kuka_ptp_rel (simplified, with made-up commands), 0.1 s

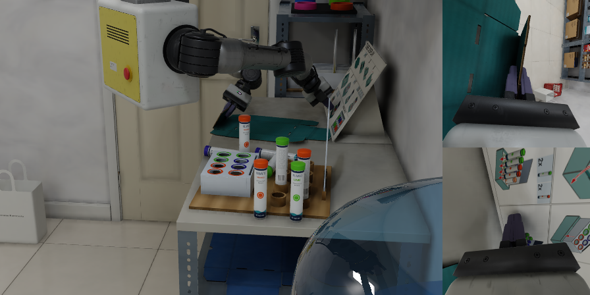R joints 81 -10 -114 39 56 -55 9, 739 40 912, 66 -15 -73, 63 -41 66, 0. L joints 76 41 -104 95 119 -92 -81, 390 202 892, -73 -11 -67, -55 68 48, 4. Torso joints 360. Base. Camera -741 -1607 1528, 49 80 -34, 85 -52 0

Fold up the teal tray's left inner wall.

R: PTP_REL {A1 0.02, A2 0.06, A3 -0.02, A4 0.14, A5 -0.03, A6 -0.04, A7 0.08}
R: GRIP(5.0)
L: PTP_REL {A1 0.03, A2 0.08, A3 -0.01, A4 0.39, A5 -0.19, A6 0.35, A7 0.47}
L: GRIP(0.0)
